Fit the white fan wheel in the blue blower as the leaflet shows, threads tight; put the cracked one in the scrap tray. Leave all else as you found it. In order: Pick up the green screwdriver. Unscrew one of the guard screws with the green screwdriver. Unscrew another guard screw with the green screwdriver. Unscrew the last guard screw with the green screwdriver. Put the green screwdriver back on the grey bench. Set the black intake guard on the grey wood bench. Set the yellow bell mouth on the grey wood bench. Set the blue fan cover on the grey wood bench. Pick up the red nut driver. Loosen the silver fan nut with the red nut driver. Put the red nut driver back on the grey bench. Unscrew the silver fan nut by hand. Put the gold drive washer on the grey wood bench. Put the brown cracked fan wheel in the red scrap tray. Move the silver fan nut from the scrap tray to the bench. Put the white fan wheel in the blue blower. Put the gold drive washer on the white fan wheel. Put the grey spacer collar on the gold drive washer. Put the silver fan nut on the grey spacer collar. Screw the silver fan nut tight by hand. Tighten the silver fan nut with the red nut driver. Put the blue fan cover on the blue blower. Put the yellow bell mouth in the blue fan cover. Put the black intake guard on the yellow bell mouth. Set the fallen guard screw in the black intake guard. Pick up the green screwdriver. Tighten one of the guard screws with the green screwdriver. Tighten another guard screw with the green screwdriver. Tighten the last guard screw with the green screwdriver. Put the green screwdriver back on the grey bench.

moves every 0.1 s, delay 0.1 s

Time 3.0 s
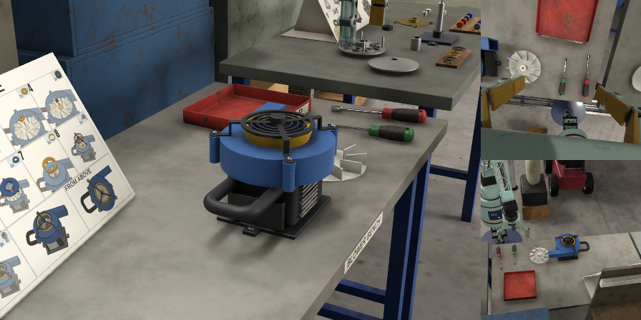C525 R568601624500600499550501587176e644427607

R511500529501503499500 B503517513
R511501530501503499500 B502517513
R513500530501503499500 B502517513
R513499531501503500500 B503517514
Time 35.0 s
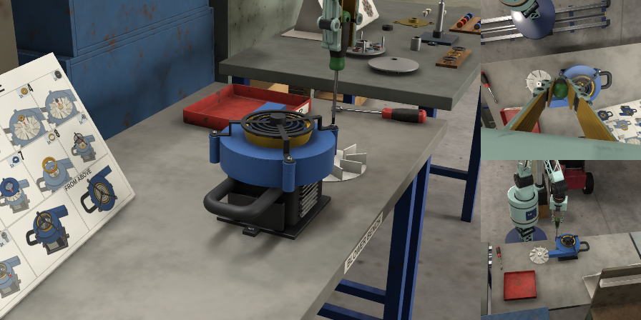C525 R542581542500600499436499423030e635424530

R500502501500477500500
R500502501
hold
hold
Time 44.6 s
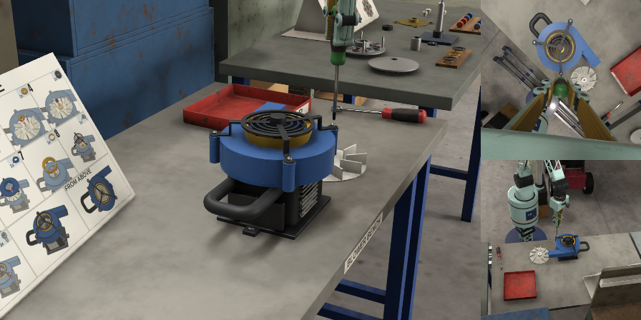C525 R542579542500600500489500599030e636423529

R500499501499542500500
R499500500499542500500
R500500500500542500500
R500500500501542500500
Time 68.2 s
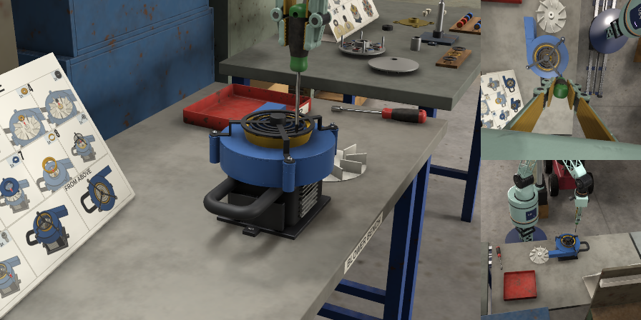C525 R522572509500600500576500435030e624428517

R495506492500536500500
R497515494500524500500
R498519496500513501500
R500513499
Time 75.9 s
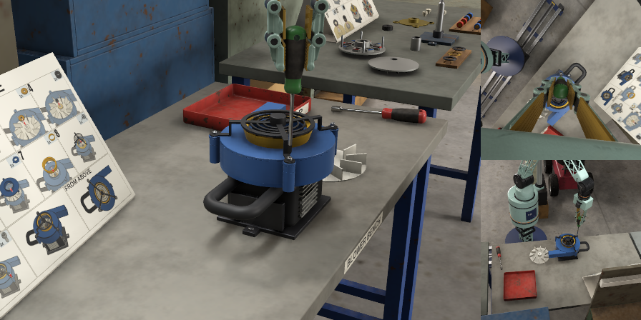C525 R520579505500600500400500500030e619431515

R500499500500542500500
R500500500500542500500
R499500499500542500500
R499500499500542500500
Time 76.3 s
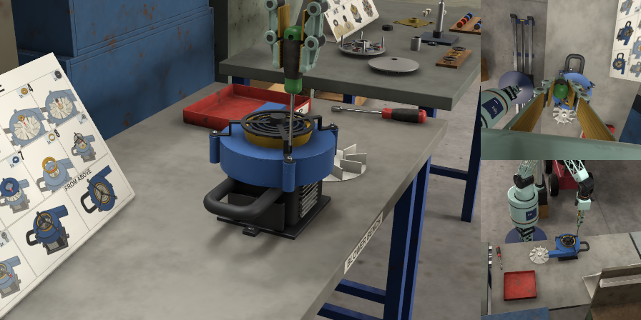C525 R520579505500600500418500558030e619431515

R499500499500542500500
R500500500500542500500
R500500500499542500500
R499499500499542500500
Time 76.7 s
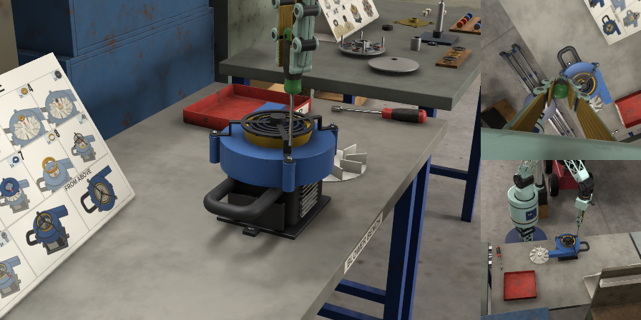C525 R520579504500600501467499594030e618431515

R499499500500542500500
R499500500500542500500
R500500500500541500500
R500500501500542500500
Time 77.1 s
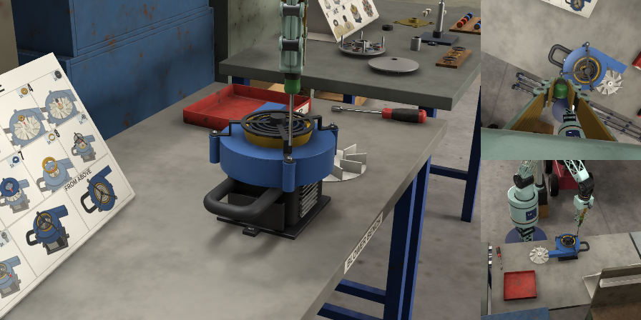C525 R519579504500600500527500596030e618431515

R499500500500542500500
R499500500500542500500
R500500500500542500500
R500499501500542500500
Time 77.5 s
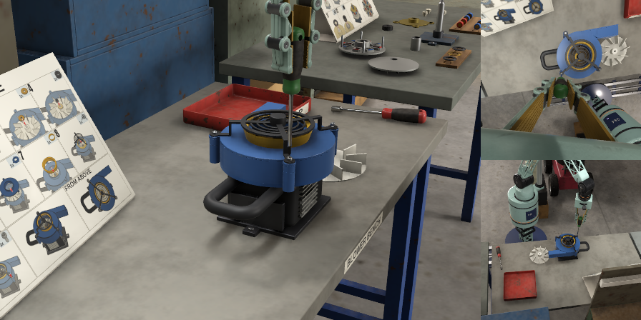C525 R519579504500600500577500563030e618431515

R500500501500542500500
R500503501500542500500
R500507501500542500500
R500508500500535500500
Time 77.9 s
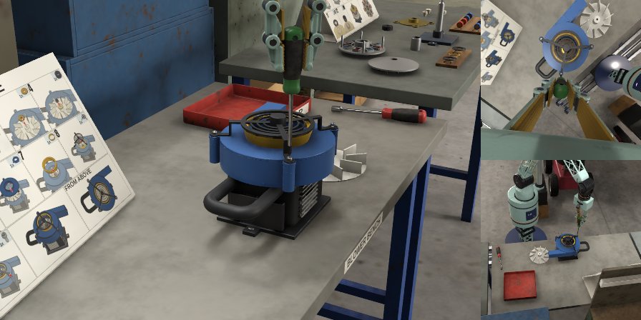C525 R519580505500600500600500507030e618431515

R500505500500505500500
R500502499500474501500
R500502499500459500500
R500502499500457500500
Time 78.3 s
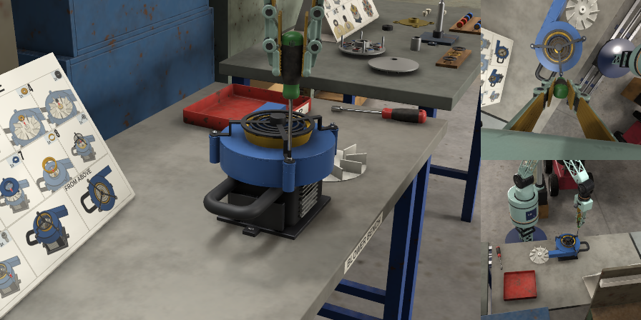C525 R519581505500600500600500495030e617431515

R500502499500457500500
R500502500499456501500
R500502500499456500500
R500502499500457500500
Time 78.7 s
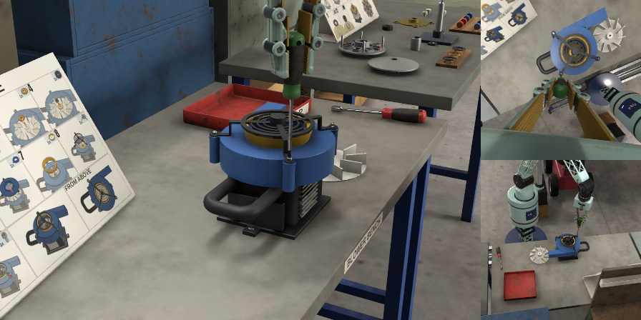C525 R519581505500600500584500554030e617431515

R500502499500457500500
R501502499500457501500
R500502500499456500500
R501502500499456500500
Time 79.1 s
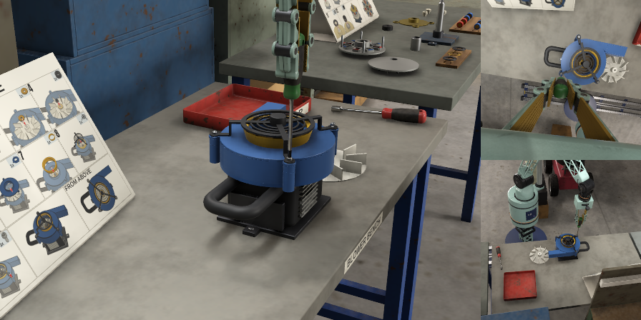C525 R519581504500600501538499592030e617431514

R500502500500457500500
R501502500500457500500
R501502500499457500500
R501502500499456500500
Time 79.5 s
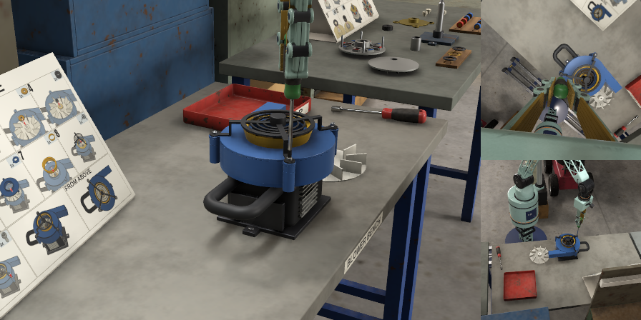C525 R520581504500600501478499598030e617431514

R500502500500456500500
R500502500500457500500
R500502500500457500500
R501502501499457500500
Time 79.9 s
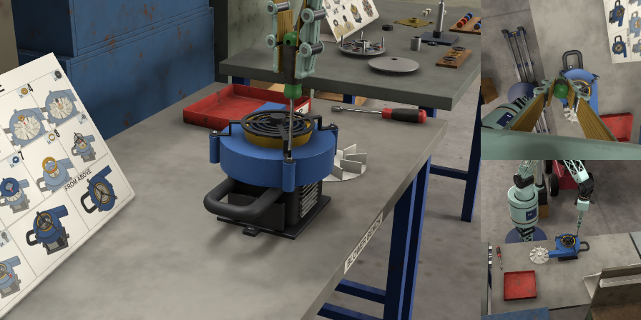C525 R520581505500600501425499567030e617431514

R501502500500457500500
R500502500500457500500
R500502500500456499500
R500502501500456499500
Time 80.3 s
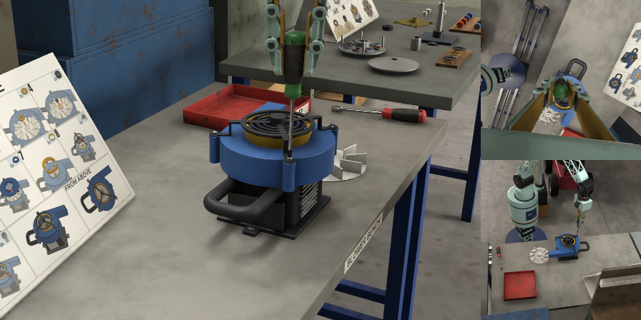C525 R520581505499600501401499512030e618431515

R500502501500457500500
R500502501500457500500
R500502501500457500500
R499502501500456499500
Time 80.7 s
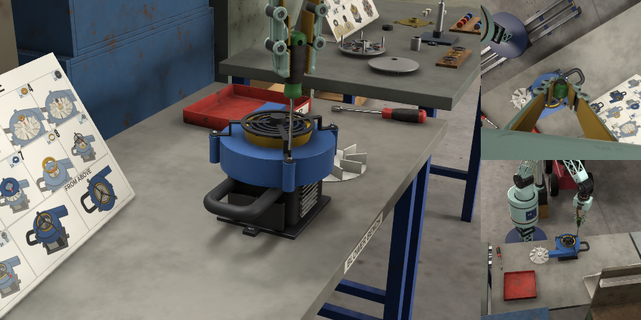C525 R520581505499600500412500452030e618431515

R500502500500456500500
R499502500501457500500
R500502500500457500500
R500502500500462500500
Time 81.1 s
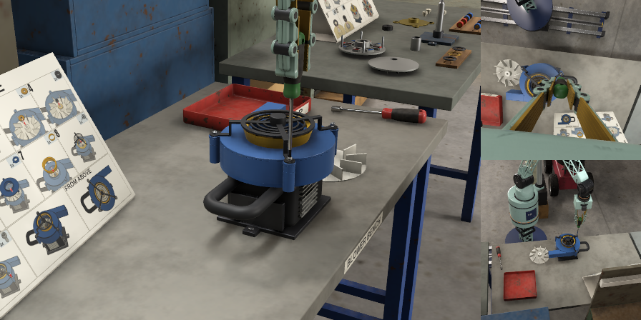C525 R520581505500600500456500410030e617431515

R500502500500477500500
hold
R500502500500498500500
hold
